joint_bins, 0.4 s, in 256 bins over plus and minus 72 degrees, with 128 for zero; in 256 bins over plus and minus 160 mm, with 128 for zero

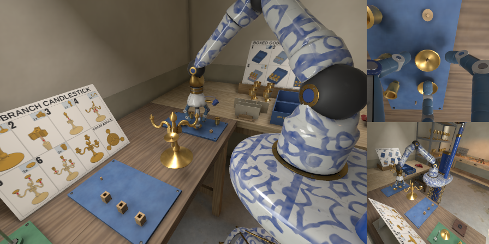R joints 41 48 32 103 -39 40 -57, 508 -133 855, 1 -1 -100, 33 94 0, 62, tips 0 -39 147, 34 19 147, -34 19 147. Torso joints 573. Base. Camera 65 452 1274, 58 -64 -50, -76 -65 -5

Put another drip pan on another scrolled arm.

127 130 126 128 127 126 129 80 128 134 128 124 126 128 133 126 128 128 128 128 128
